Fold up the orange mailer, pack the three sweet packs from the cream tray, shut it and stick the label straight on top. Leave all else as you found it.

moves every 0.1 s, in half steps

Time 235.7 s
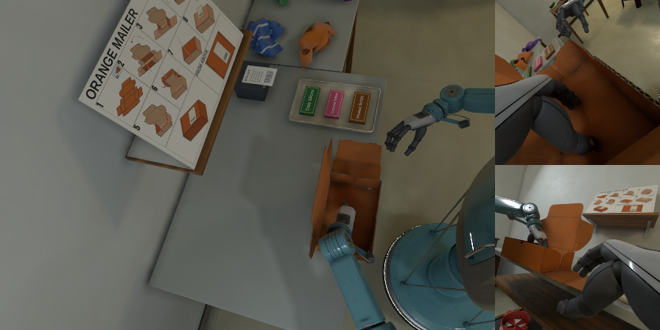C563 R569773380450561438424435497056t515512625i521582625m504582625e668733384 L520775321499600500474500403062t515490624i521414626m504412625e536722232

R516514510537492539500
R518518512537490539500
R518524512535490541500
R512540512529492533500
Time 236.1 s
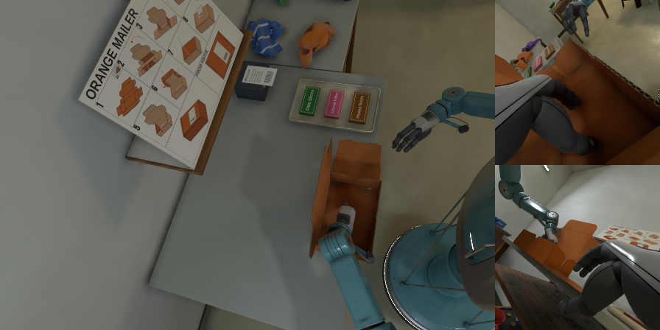C563 R573777383436558450447419474056t515512625i521582625m504582625e665737378 L520775321499600500474500403062t515490624i521414626m504412625e536722232

R504564512519494523500
R496576512510494512500
R490578512502494504500
R478562511500492500500
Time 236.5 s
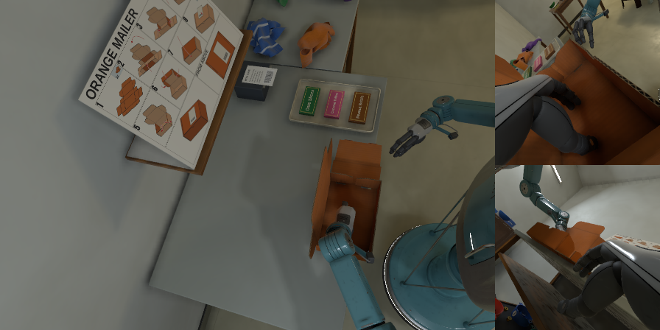C563 R571792385433555451455417467056t515512625i521582625m504582625e653743380 L520775321499600500474500403062t515490624i521414626m504412625e536722232

R462536513500492500500
R452516517500494500500
R452508517500494500500
R464504511
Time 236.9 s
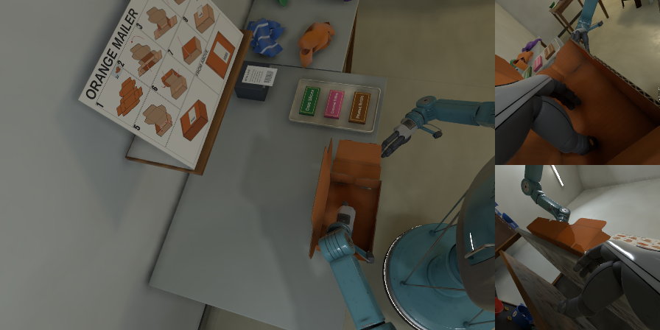C563 R562795388435554447458416465056t515512625i521582625m504582625e638745386 L520775321499600500474500403062t515490624i521414626m504412625e536722232

R482502506500498498500
hold
hold
R500496500498500500500
